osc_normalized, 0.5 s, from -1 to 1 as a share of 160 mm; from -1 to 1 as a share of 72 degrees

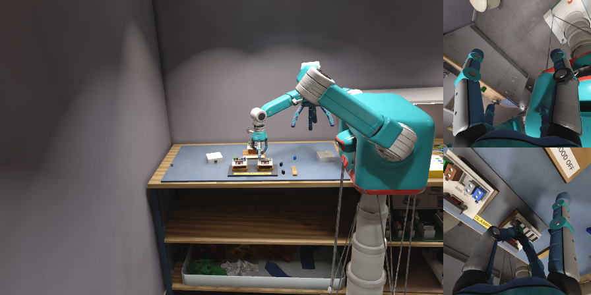R 488 -419 113, 0 0 -100, -100 1 0, 4, tips 0 -7 121, 81 0 120, 0 11 122, -75 0 122. L 272 60 426, 1 50 -87, -1 -87 -50, 126, tips 0 73 123, 73 0 123, 0 -73 123, -73 0 123. Base. Camera 445 1368 864, 13 -92 -37, -99 -11 -7

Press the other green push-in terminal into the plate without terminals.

[0.016, 0.011, -0.031, -0.009, 0.055, 0.004, 1.00, 0.000, -0.006, 0.006, 0.000, 0.000, 0.000, 0.000, -0.004, -0.010, 0.000, 0.000, 0.000, 0.000, 0.000, 0.000, 0.000, 0.000, 0.000, -1.00, 0.000, 0.000, 0.000, 0.000, 0.000, 0.000, 0.000, 0.000, 0.000, 0.000, 0.000, 0.000, 0.000, 0.000, 0.000]
